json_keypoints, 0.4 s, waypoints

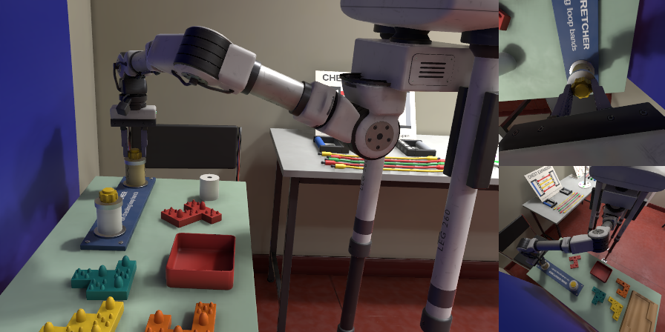R 693 -371 104, 0 0 -100, 100 -9 0, 35. Base. Camera 723 830 477, -26 -91 -32, -96 26 5
{"arm": {"points": [692.8, -370.8, 223.5, 665.3, -368.3, 103.6, 719.7, -373.2, 103.5]}, "base": [0.0, 0.0, 0.000]}

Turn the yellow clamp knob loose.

{"arm": {"points": [692.2, -370.9, 226.2, 656.4, -368.0, 106.2, 728.4, -374.4, 106.3]}, "base": [0.0, 0.1, 0.000]}
